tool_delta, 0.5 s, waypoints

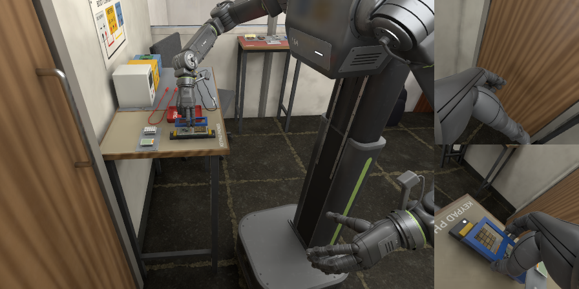R -89 458 787, 0 100 0, 7 0 -100, 43, tips 13 11 105, 20 67 105, 4 67 105, -8 34 49, -18 33 44. L 198 412 291, -68 48 55, 60 -7 80, 81, tips 13 10 103, 18 -89 104, 3 -90 105, -11 -90 102, -24 -88 86. Base. Camera 517, 0 58 81, 100 -1 0

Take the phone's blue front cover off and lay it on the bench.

R487370492500500500486t504547479i498474493m500475491r499502498l500502498 L500501500500500500500
